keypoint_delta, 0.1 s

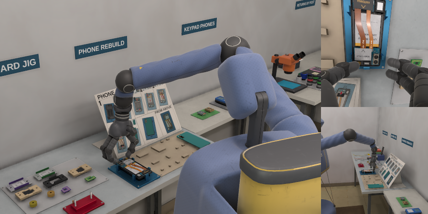R -166 886 1503, -8 99 -8, -72 -11 -68, 62, tips 0 -47 166, 15 38 167, -15 38 166. Base. Camera 935, 0 40 92, 100 -1 0

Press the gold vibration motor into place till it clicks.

R498501498488499489509501508t500507499i500500500m500500500 B500500500
